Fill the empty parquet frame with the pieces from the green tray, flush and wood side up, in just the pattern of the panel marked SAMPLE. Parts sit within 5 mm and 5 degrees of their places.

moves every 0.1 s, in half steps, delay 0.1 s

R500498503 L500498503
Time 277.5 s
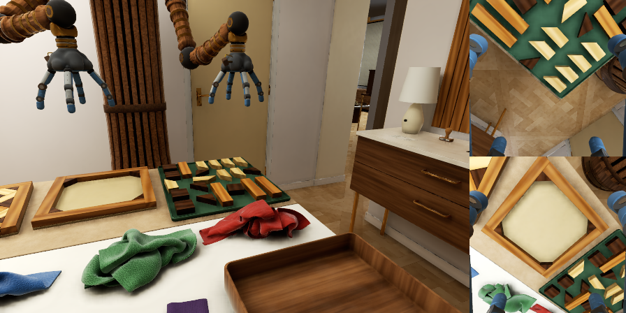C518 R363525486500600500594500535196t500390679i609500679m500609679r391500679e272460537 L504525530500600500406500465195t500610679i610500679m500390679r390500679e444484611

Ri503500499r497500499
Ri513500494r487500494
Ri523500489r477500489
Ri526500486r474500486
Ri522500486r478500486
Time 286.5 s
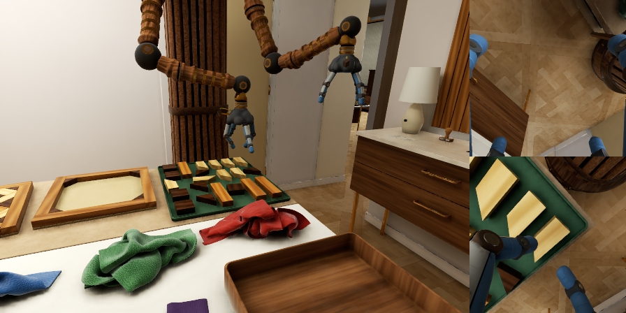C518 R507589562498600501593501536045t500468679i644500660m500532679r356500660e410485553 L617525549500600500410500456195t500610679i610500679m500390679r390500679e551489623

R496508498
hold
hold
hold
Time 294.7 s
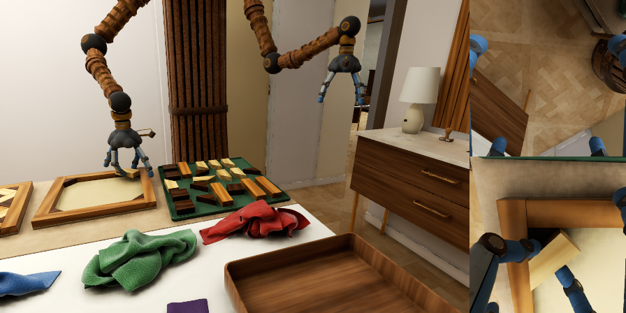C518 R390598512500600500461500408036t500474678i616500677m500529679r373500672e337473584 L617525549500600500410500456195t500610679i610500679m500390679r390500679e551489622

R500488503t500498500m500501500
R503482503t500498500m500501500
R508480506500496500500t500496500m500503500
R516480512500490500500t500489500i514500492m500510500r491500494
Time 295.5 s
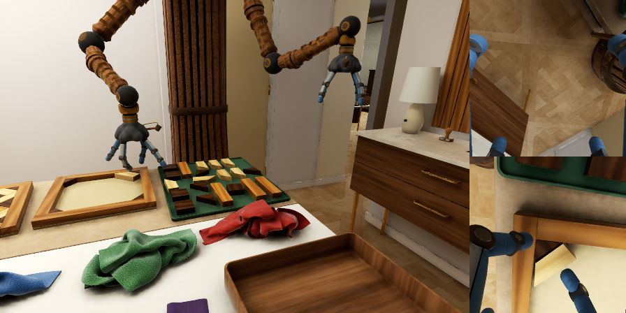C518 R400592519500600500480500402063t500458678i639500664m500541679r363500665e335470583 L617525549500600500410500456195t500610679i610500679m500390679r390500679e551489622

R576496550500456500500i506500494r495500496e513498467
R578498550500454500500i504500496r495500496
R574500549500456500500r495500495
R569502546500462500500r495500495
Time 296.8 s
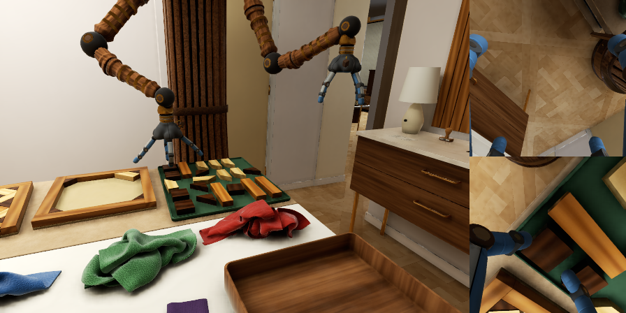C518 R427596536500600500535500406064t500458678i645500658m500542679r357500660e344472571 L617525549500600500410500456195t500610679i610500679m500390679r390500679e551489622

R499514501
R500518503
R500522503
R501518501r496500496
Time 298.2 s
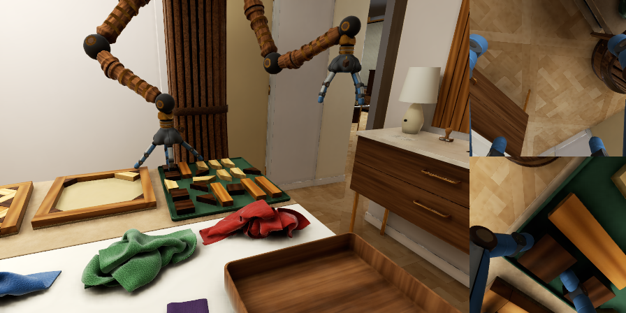C518 R427602536500600500535500406058t500461679i645500658m500539679r358500661e347475571 L617525549500600500410500456195t500610679i610500679m500390679r390500679e551489622

Rt500509497i494500505m500487495r501500501
Rt500512495i492500506m500483492r506500504
Ri492500506m500484493r508500506
R501494501t500512495i492500506m500483493r508500506
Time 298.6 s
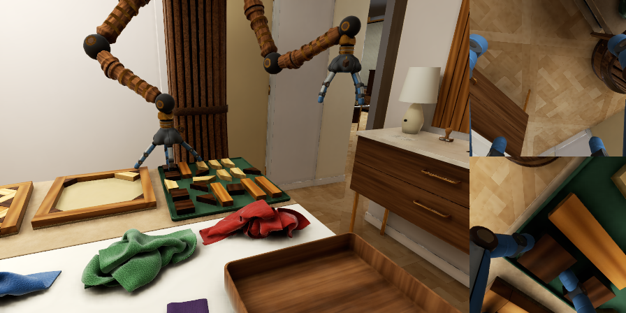C518 R427602536500600500535500406054t500463678i639500663m500536678r361500664e347475571 L617525549500600500410500456195t500610679i610500679m500390679r390500679e551489622

R501486501i492500505m500484494r508500505
R499476501i492500505r508500505
R499466501i492500505r508500505
R496464498500498500500t500511496i492500504r508500505
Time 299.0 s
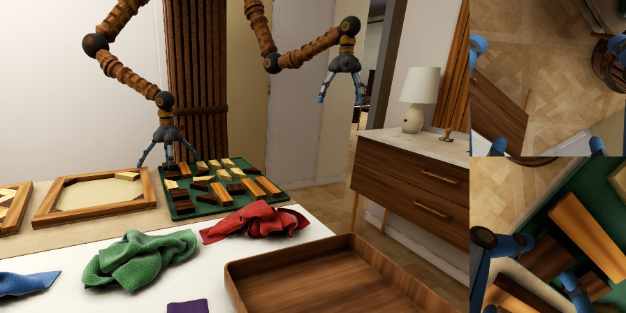C518 R427598536500600500535500406054t500463678i630500669m500537678r370500670e345474571 L617525549500600500410500456195t500610679i610500679m500390679r390500679e551489622

R489468491500492500500i493500504r508500505
R477476481500486500500i493500504r508500504
R462480467500478500500
R447484451500468500500i495500503r504500502
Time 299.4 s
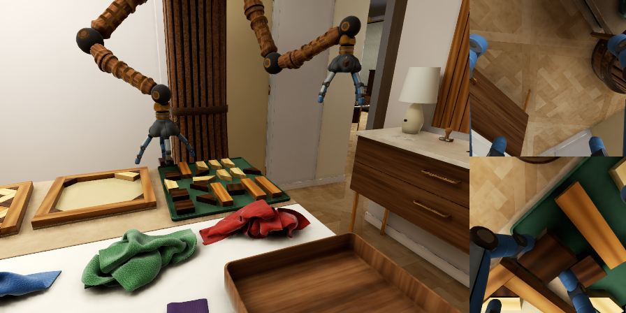C518 R423592533500600500543500410054t500463678i622500673m500536678r380500675e341469569 L617525549500600500410500456195t500610679i610500679m500390679r390500679e551489622

R431490436500460500500i494500503r504500502
R421494429501454499500
R416496425501452499500
R417498424500452500500e492450459
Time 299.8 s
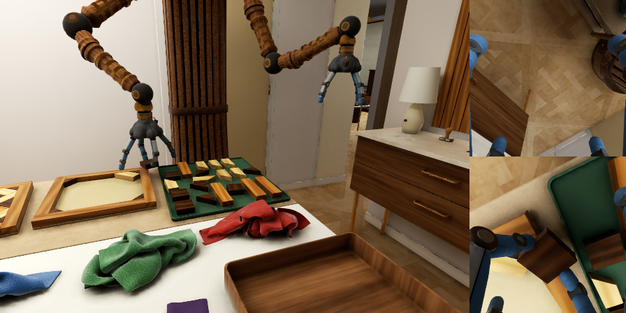C518 R407590518500600500569500428054t500463678i616500676m500536678r384500677e336456558 L617525549500600500410500456195t500610679i610500679m500390679r390500679e551489622

R424500429500454500500e493486495
R435502440500462500500e495514521
R447506457499470501500e500520521
R463508471499478501500e507514507
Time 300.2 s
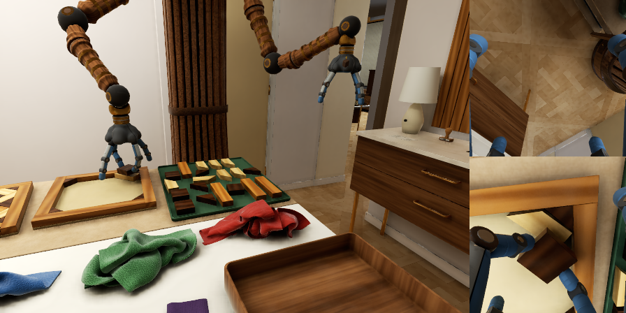C518 R390591501500600501590500456054t500463678i616500677m500536678r384500677e334452556 L617525549500600500410500456195t500610679i610500679m500390679r390500679e551489623

R480512484499488501500e510508496
R490510492497494500500
hold
hold
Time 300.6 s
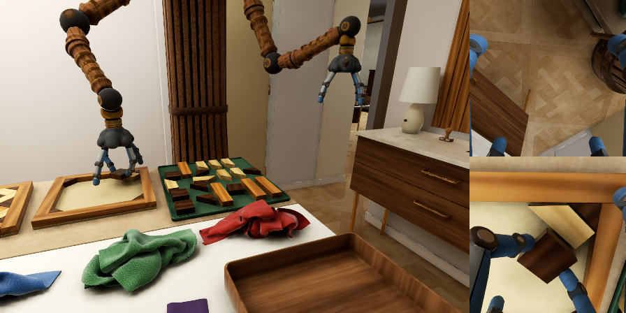C518 R387594498500600500593500462054t500463678i616500677m500536678r384500677e335453556 L617525549500600500410500456195t500610679i610500679m500390679r390500679e551489623

hold
hold
hold
R501504501
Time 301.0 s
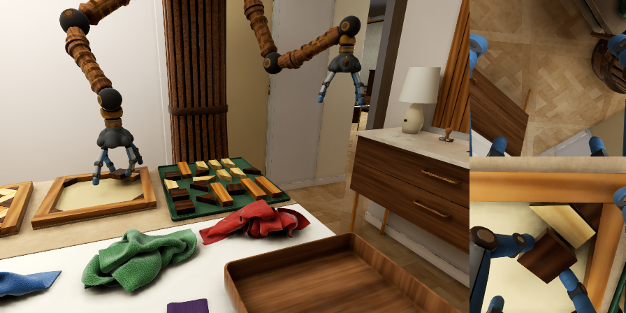C518 R387593498500600500593500462054t500463678i616500677m500536678r384500677e335453556 L617525549500600500410500456195t500610679i610500679m500390679r390500679e551489622

R503508500
R504510502
R503510503e512520508
R503508506e511526517
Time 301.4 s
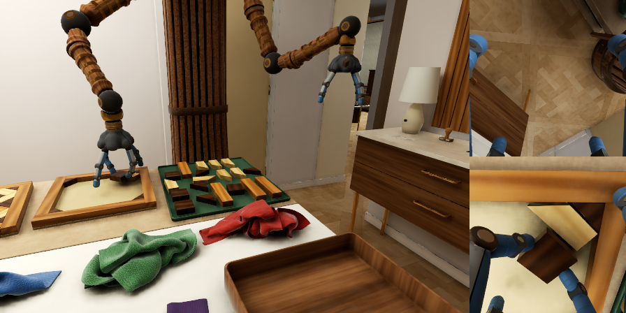C518 R387596498500600500593500462054t500463678i616500677m500536678r384500677e336454556 L617525549500600500410500456195t500610679i610500679m500390679r390500679e551489622

R501504507e508524517
R501502507499502501500
R502500509
R503498506
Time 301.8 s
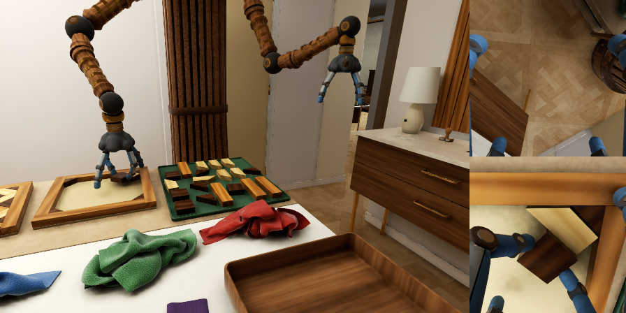C518 R387597499500600500592500461054t500463678i616500677m500536678r384500677e337458560 L617525549500600500410500456195t500610679i610500679m500390679r390500679e551489623

hold
hold
R500500503t500506498m500492497
Rt500499500m500499500
Rm500501500
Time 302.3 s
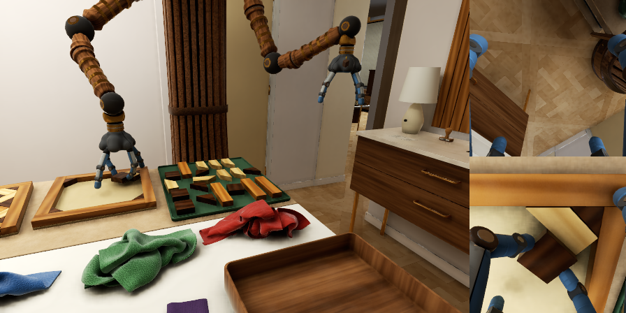C518 R388598499500600500592500461054t500463678i616500677m500537678r384500677e337458560 L617525549500600500410500456195t500610679i610500679m500390679r390500679e551489623

R501492501t500498500m500502500
R501486501m500502500
R501482504t500498500
R510480508501496499500i511500494m500502500r489500494
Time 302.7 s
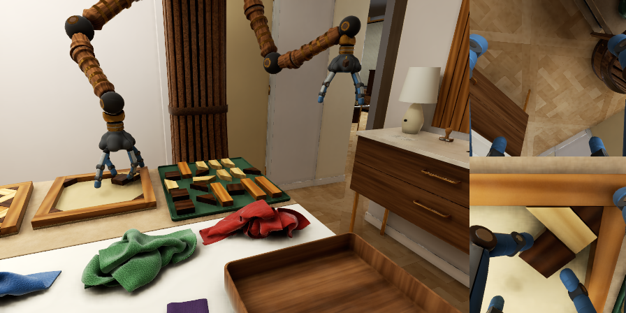C518 R387597499500600500592500461059t500461679i616500677m500539678r384500677e336458560 L617525549500600500410500456195t500610679i610500679m500390679r390500679e551489623

R521480514501492499500i520500489m500502500r483500491
R537484523500488500500t500499500m500502500r483500490
R555488534500482500500i515500490m500502500r484500489
R573490544500474500500i512500491r486500490
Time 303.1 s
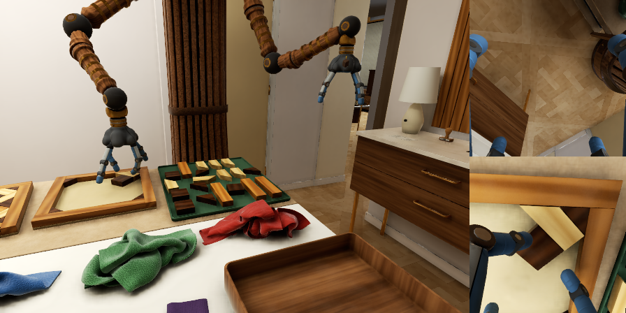C518 R392593502500600500594500467063t500459679i632500668m500541678r370500670e335456560 L617525549500600500410500456195t500610679i610500679m500390679r390500679e551489623

R587492551500468500500i510500492r488500491
R595496557500464500500r492500494
R598498560500464500500i504500497
R599498558500464500500
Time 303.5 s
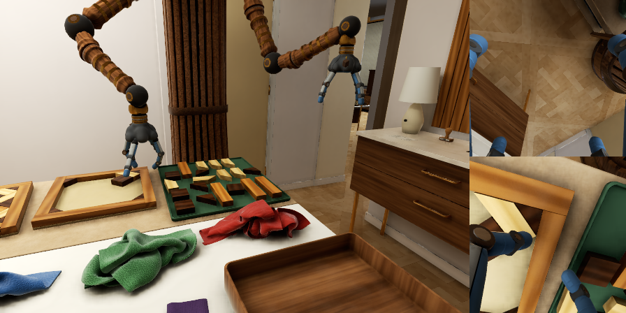C518 R413592514500600500600500493064t500458679i644500659m500542679r355500658e341459555 L617525549500600500410500456195t500610679i610500679m500390679r390500679e551489623

R598500557500464500500r499500499e554514459
R592500554500466500500e556516460
R585502552500470500500
R569506543500476500500
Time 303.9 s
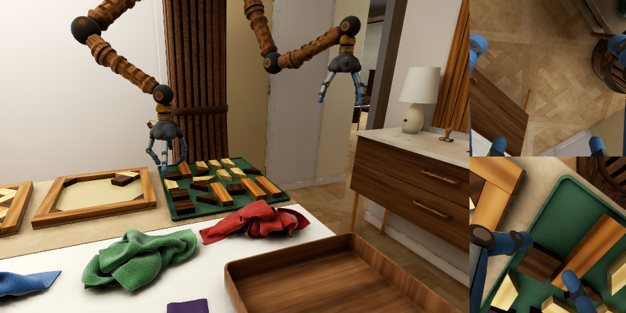C518 R432592525500600500598500518064t500458679i646500658m500542679r355500659e350461549 L617525549500600500410500456195t500610679i610500679m500390679r390500679e551489623

R552510533500480500500r498500498
R533514521500486500500
R518514514501494499500
R505508506
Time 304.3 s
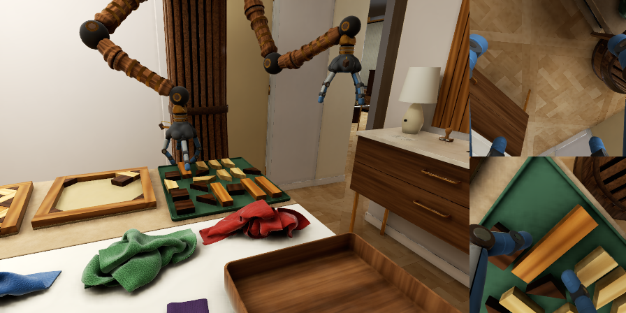C518 R444594532499600500594501533064t500458679i646500658m500542679r356500659e359465546 L617525549500600500410500456195t500610679i610500679m500390679r390500679e551489622

hold
hold
hold
R501500501t500505500m500495500r498500498
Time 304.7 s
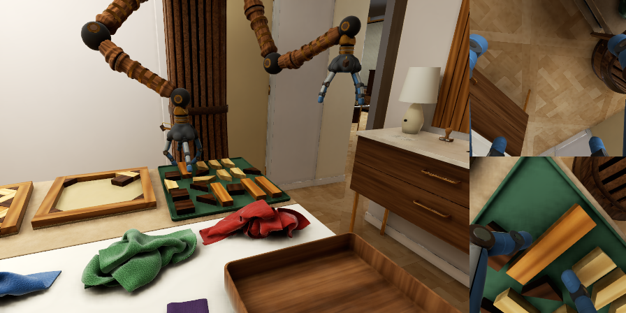C518 R445596533500600500594500533064t500458679i646500658m500542679r356500659e360466546 L617525549500600500410500456195t500610679i610500679m500390679r390500679e551489623

R501502501t500509500m500490500
R500502503t500503499m500496499r499500499
R499502501t500501500m500499500r498500498
R499504501t500503500m500497500
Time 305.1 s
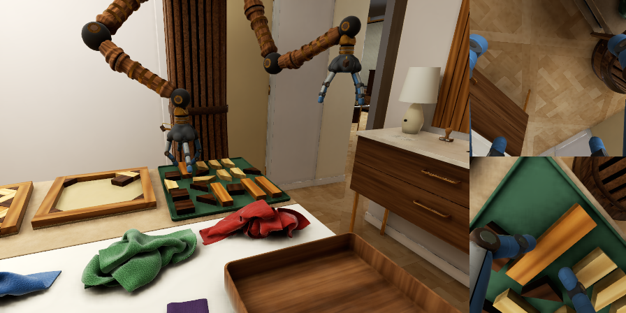C518 R445596533500600500594500533052t500464678i646500658m500535678r357500660e360466546 L617525549500600500410500456195t500610679i610500679m500390679r390500679e551489622

R500504503t500504499i499500501m500494499r498500498
R500502503t500501500i500500499m500499500r497500497
R499504501t500501500m500499500
R499512501t500504499i498500501m500494498r498500498
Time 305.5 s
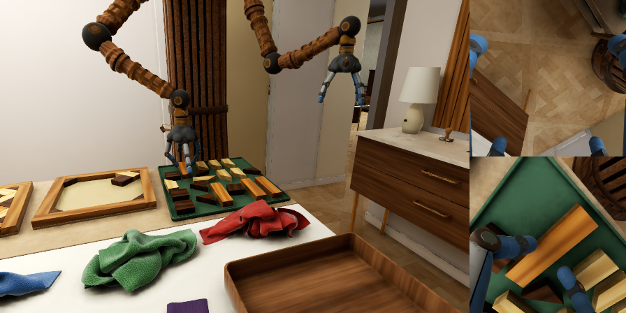C518 R445598533500600500594500533048t500466678i643500660m500533678r358500661e361466546 L617525549500600500410500456195t500610679i610500679m500390679r390500679e551489622

R500520503t500500501i503500498m500499501r496500496
R501518504t500501499i504500496m500497499r496500496
R500512503t500505498i502500498m500492497r499500499
Rt500500501i505500496m500501501r497500497
